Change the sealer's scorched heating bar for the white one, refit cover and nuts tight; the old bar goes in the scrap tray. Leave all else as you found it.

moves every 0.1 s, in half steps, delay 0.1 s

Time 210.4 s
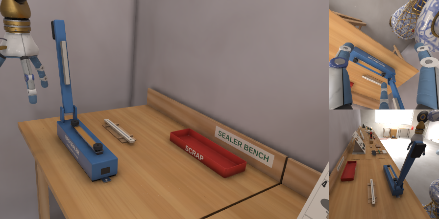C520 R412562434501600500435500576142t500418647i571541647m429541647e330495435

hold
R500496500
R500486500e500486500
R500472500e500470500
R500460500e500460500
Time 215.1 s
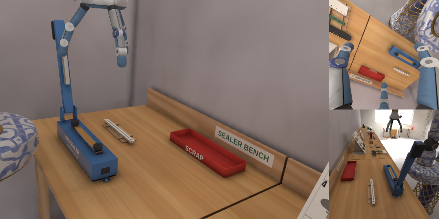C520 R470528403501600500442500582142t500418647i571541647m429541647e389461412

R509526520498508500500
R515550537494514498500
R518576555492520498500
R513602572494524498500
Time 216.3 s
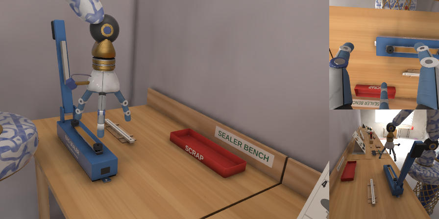C520 R464582440501600497486503599142t500418647i571541647m429541647e407465421

R486514511504504500500
hold
hold
hold
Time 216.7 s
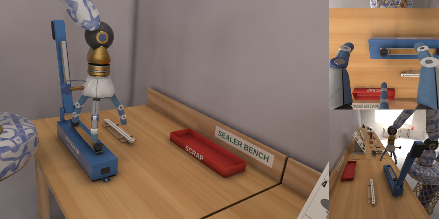C520 R460587443500600500491500600142t500418647i571541647m429541647e408465421

R500502500500520500500t500504500i496498500m504498500
R500504500500542500500t500510500i491495500m509495500
R500504500500562500500t500512500i490494500m510494500
R500506500500576500500t500510500i491495500m509495500
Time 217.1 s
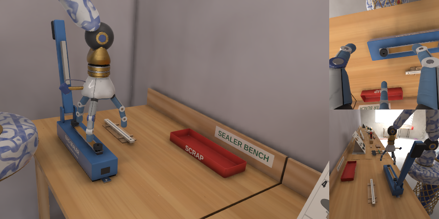C520 R460587443500600500507500600138t500423647i567539647m433539647e408465422

R500508500500588500500t500507500i491495500m509495500
R500508500498596500500t500506500i491495500m509495500
R500508500498600500500t500505500i491495500m509495500
R500508500500600500500t500506500i491495500m509495500
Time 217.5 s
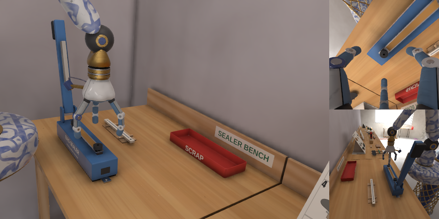C520 R460589443500600500572500569110t500435647i554531647m446531647e409466424

R500508498500600500500t500507500i491494500m509494500
R502508498500598498500t500508500i491494500m509494500
R502508500500598498500t500508500i490494500m510494500
R500508500500600500500t500508500i490494500m510494500
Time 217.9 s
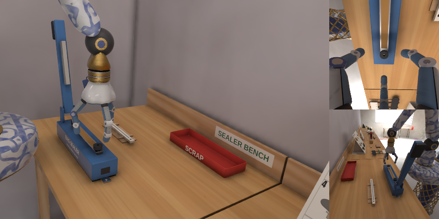C520 R460591443500600500600500501088t500444647i543525647m457525647e410466426

R500508500500600500500t500508500i490494500m510494500
R500508500498600500500t500508500i489494500m511494500
R498508500498600500500t500510500i489494500m511494500
R500508500500600498500t500512500i489494500m511494500
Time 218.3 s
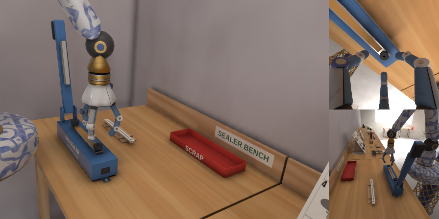C520 R460593443500600500573500432063t500453647i531518647m468518647e411467430

R500508500500600498500t500512500i495497500m505497500
R500508500500600500500t500513499i496498499m504498499
R500508500500598500500t500504499i494497498m506497498
R500508498498596500500t500515495i479488490m521488490
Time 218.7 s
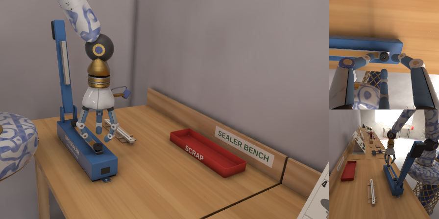C520 R460595443500600500506500400041t500468647i524514647m476514647e411468434

R500508498498592500500t500504500i499500500m501500500
R500508500498584498500i505502502
R500506500500568498500t500498502
R500504500500554500500t500500501m494503502
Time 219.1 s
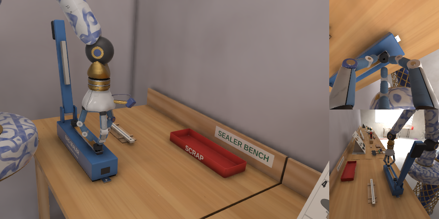C520 R460597443500600500443500418031t500474646i519511646m481511645e411469439

R500504500500540500500
R500502500500526500500
R498500500500512500500
R500500500
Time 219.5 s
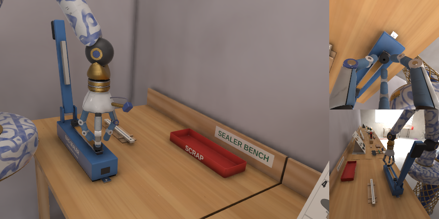C520 R460597443500600500424500435035t500474647i523512647m478513647e411470441

hold
R500500500500500500500
R500502500
R500514500
R502524500
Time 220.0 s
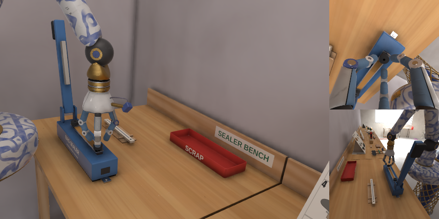C520 R460598443500600500423500436035t500474647i523512647m477513647e411470441

R500522498
R500512500
R500504500
hold
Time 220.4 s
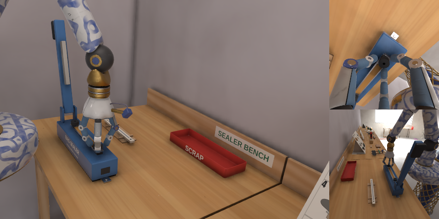C520 R460602443500600500423500436035t500474647i523512647m477513647e414472443

hold
R500500500500498500500t500503500i497499500m502499500
R498502500500496500500t500505500i495498500m504498500
R500502500500496500500t500505500
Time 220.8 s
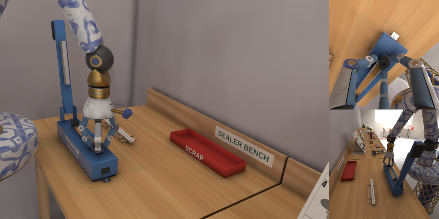C520 R460602443500600500424500436035t500475647i522512647m478513647e414472443

R500500500500496500500t500505500i495498500m504498500
R500498500500494500500t500505500i496497500m504498500
R500498498500484500500t500505500i496497500m504497500
R500500498500450500500t500501499i499499499m501499499
